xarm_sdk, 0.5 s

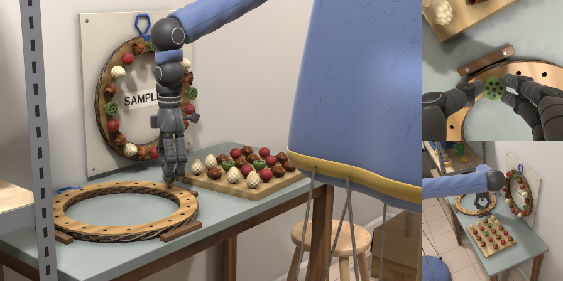R 678 -48 69, -1 2 -100, -89 45 2, 26, tips 0 -25 176, 15 23 178, -15 24 178. Base. Camera -429 1027 546, 65 -72 -25, -75 -67 0
arm.set_servo_cartesian([678.3, -47.6, 68.7, 179.0, 0.8, -116.7])
arm.set_gripper_position(143)
arm.move_thumb(0.0, -24.6, 175.8)
arm.move_index(15.2, 23.4, 177.6)
arm.move_middle(-15.2, 23.7, 177.6)
base.move(0.0, 0.0, 0.0)

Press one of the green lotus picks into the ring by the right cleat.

arm.set_servo_cartesian([678.4, -47.3, 55.7, 179.0, 0.8, -116.7])
arm.set_gripper_position(60)
arm.move_thumb(0.0, -3.5, 167.8)
arm.move_index(15.2, 6.7, 171.8)
arm.move_middle(-15.2, 5.8, 170.8)
